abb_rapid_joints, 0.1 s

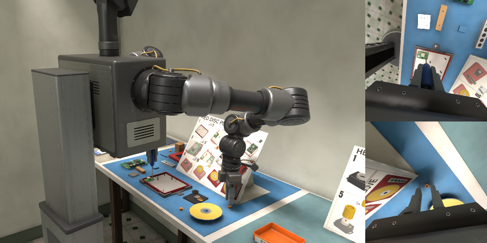R joints 83 31 -117 117 -64 -19 27, 401 -219 37, 0 0 -100, -57 -82 0, 24. L joints 99 12 -129 137 -56 -19 111, 326 155 109, 0 0 -100, 100 -9 0, 19. Torso joints 797. Base. Camera -483 -906 622, 66 71 -25, 73 -68 1
T_ROB_R: MoveAbsJ [82.7,31.0,-117.1,116.7,-64.3,-18.9,27.4], vmax, fine, tool0;
T_ROB_R: g_MoveTo 23.7;
T_ROB_L: MoveAbsJ [99.3,11.6,-128.9,136.6,-56.4,-18.9,110.6], vmax, fine, tool0;
T_ROB_L: g_MoveTo 18.8;
Set_torso [797.0];
Set_base [0.0,0.0,0.0];

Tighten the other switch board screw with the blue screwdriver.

T_ROB_L: MoveAbsJ [99.1,11.7,-128.8,136.4,-56.6,-19.0,104.5], vmax, fine, tool0;
T_ROB_L: g_MoveTo 0.2;
Set_base [0.1,0.0,0.0];
